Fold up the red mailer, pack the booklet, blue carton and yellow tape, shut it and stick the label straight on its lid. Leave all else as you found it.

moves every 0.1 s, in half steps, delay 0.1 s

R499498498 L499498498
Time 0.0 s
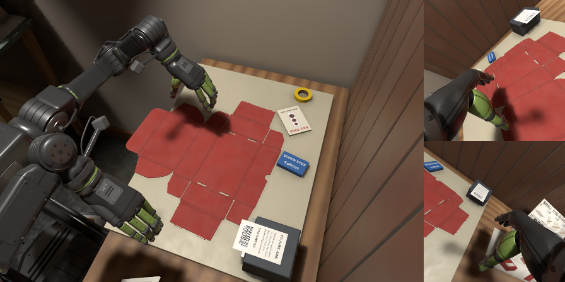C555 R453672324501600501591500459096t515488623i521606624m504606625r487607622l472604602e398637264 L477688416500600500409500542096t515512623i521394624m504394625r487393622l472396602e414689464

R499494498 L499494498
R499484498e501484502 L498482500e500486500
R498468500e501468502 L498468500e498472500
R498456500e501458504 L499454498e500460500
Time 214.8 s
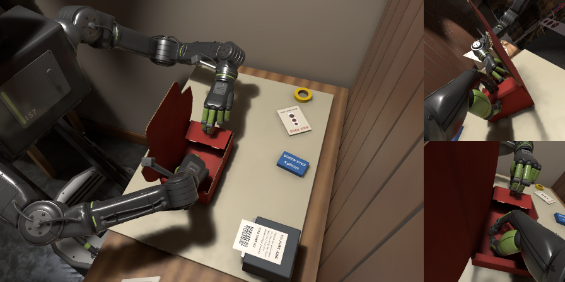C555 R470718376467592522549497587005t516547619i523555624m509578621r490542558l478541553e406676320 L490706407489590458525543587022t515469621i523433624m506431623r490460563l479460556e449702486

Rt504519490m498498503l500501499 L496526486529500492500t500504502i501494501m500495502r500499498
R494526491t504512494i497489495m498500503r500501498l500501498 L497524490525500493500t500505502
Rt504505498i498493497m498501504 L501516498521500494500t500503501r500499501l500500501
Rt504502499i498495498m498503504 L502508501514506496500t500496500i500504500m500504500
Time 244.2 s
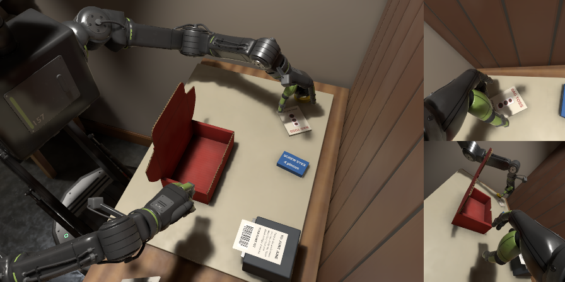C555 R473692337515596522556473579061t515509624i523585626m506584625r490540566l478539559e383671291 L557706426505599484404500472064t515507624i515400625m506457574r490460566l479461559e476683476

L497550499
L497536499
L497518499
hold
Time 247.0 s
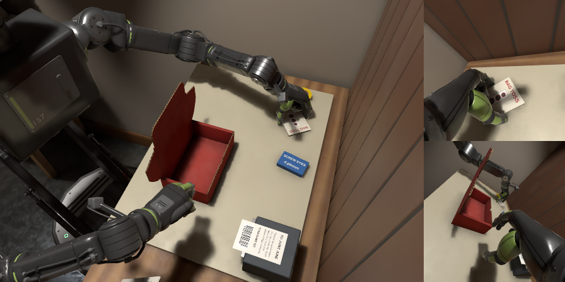C555 R473692338515596522556473579061t515509624i523585626m506584625r490540566l478539559e383671291 L556720425505599483404500473051t515500624i515412625m506457574r490460566l479461559e473688476

Lt500488501i501510500m500500498r500500498l500500499
Lt500481501i501516500m500500497r500500497l501500497
Lt500480500i501517499m500500497
L498500501t500479500i501518499m500500497r500500497l501499497
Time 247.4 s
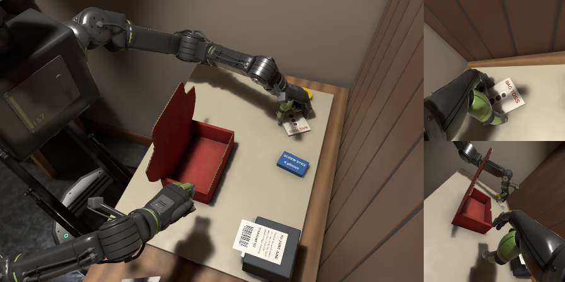C555 R473692338515596522556473579061t515509624i523585626m506584625r490540566l478539559e383671291 L556720425505598483404500473049t515500624i515414625m506457572r490460564l479461558e473688476

Lm500500497r500500497
Lm500500497l500500498
L498498501m500500497r500500497l500500498
hold
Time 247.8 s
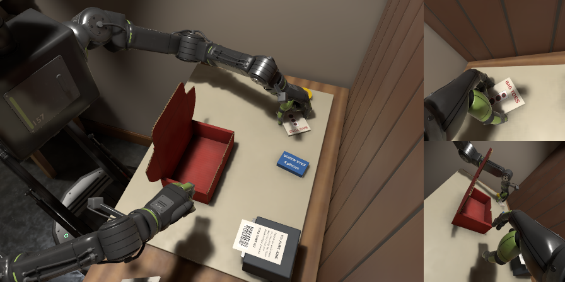C555 R473692337515596522556473579061t515509624i523585626m506584625r490540566l478539559e383671291 L556720425505598483404500473048t515499624i515415625m506457569r490460561l479460555e473688476

L498500501m500500497r500499497l500499498
hold
hold
Lt501480500m500499498r499499499l500499499
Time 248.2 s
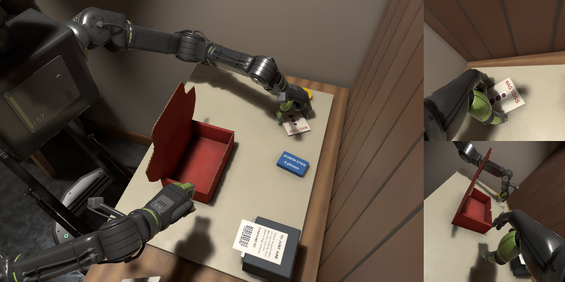C555 R473692338515596522556473579061t515509624i523585626m506584625r490540566l478539559e383671291 L556720425505598483404500473048t515499624i515415626m506457565r490459557l479459552e473688476

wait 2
L498490501m500499499r500499499
L498478501
L498442501
L497406499
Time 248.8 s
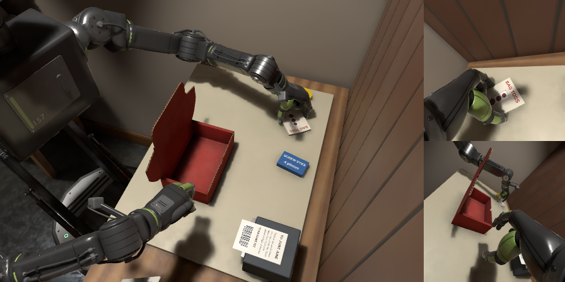C555 R473692338515596522556474579061t515509624i523585626m506584625r490540566l478539559e383671291 L557718426505599484404500473048t515498624i515415626m506455563r490458556l478458551e473688476

L496388499
L491394497500504500500
L475426489500520500500
L460456481500538500500
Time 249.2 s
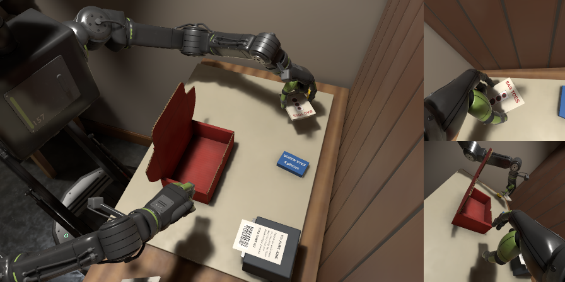C555 R473692338515596522556473579061t515509624i523585626m506584625r490540566l478539559e383671291 L556697425505599484404501474048t515498625i515415626m506455563r490458556l478458551e478681475

L450482476500548500500
L445492473500552500500
L443496472501554502500
L443498472499554503500
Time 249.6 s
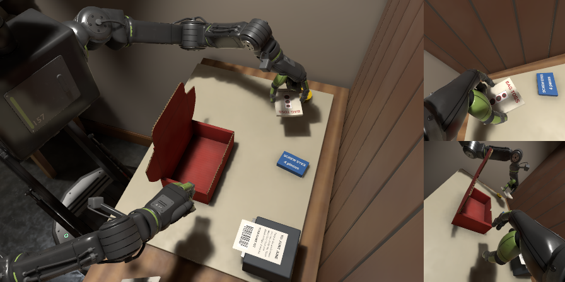C555 R473692338515596522556474579061t515509624i523585626m506584625r490540566l478539559e383671291 L548692421501599483400501501048t515498625i515415626m506455563r490458556l478458551e476680481

L445498471498554501500e489496525
L445498471500554500500
L443498472500554500500
L442496470498554501500
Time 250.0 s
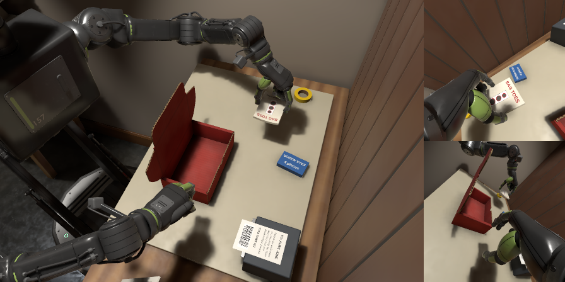C555 R473692338515596522556473579061t515509624i523585626m506584625r490540566l478539559e383671291 L534692415493599485411500545048t515498625i515415626m506455563r490458556l478458551e473679486

L442498470501554502500
L442498470501554502500
L443498472500554500500
L442498470500554500500
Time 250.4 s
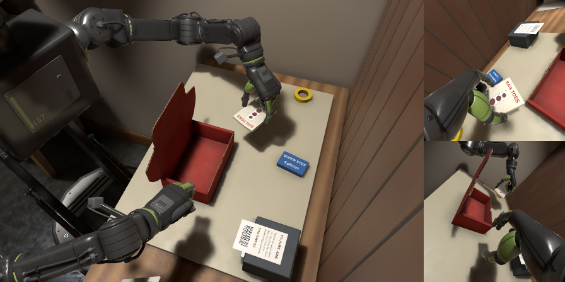C555 R473692338515596522556473579061t515509624i523585626m506584625r490540566l478539559e383671291 L522692409487599489436500577048t515498625i515415626m506455563r490458556l478458551e473680486

L442498470501552502500
L442498470499552503500
L442498470498554501500
L442496470500554500500
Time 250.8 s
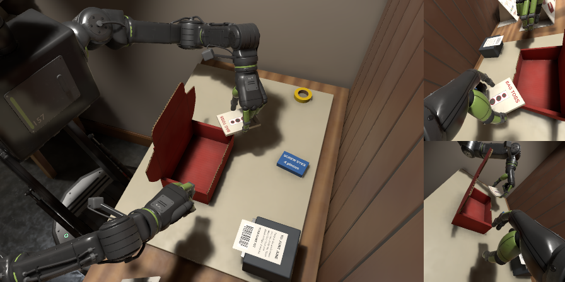C555 R473692338515596522556474579061t515509624i523585626m506584625r490540566l478539559e383671291 L511692404484599495466500594048t515498625i515415626m506455563r490458556l478458551e474681482

L442496470500554500500
L443498472501552502500
L440498471501554502500
L442498470500554500500
